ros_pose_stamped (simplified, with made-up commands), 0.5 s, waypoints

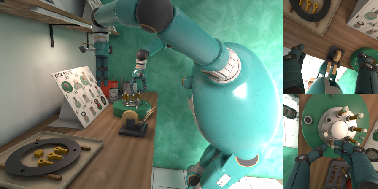R 473 -116 121, 8 10 -99, 89 43 12, 15, tips 0 -17 145, 12 16 147, -12 15 146. L 501 287 263, 1 0 -100, 50 -87 1, 126, tips 0 75 145, 12 -74 147, -12 -74 147. Base. Camera 148 945 386, 26 -94 -24, -96 -27 4
right_pose: {position: {x: 0.4734, y: -0.1163, z: 0.1214}, orientation: {x: 0.529, y: 0.846, z: 0.066, w: 0.006}}
right_gripper: {position: 0.0149}
right_thumb: {thumb_x: 0.0000, thumb_y: -0.0168, thumb_z: 0.1454}
right_index: {index_x: 0.0115, index_y: 0.0157, index_z: 0.1469}
right_middle: {middle_x: -0.0115, middle_y: 0.0146, middle_z: 0.1465}
left_pose: {position: {x: 0.5009, y: 0.2872, z: 0.2628}, orientation: {x: 0.966, y: 0.258, z: 0.004, w: 0.003}}
left_gripper: {position: 0.1261}
left_thumb: {thumb_x: 0.0000, thumb_y: 0.0751, thumb_z: 0.1454}
left_index: {index_x: 0.0115, index_y: -0.0740, index_z: 0.1466}
left_middle: {middle_x: -0.0115, middle_y: -0.0740, middle_z: 0.1466}
base: {forward: 0.0000, left: 0.0000, turn_left: 0.000}

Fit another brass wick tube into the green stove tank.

right_pose: {position: {x: 0.4851, y: -0.1292, z: 0.1553}, orientation: {x: 0.564, y: 0.823, z: 0.062, w: 0.005}}
right_gripper: {position: 0.0170}
right_thumb: {thumb_x: 0.0000, thumb_y: -0.0169, thumb_z: 0.1456}
right_index: {index_x: 0.0115, index_y: 0.0160, index_z: 0.1469}
right_middle: {middle_x: -0.0115, middle_y: 0.0159, middle_z: 0.1463}
left_pose: {position: {x: 0.5009, y: 0.2869, z: 0.2633}, orientation: {x: 0.966, y: 0.258, z: 0.004, w: 0.003}}
base: {forward: -0.0004, left: 0.0000, turn_left: 0.000}
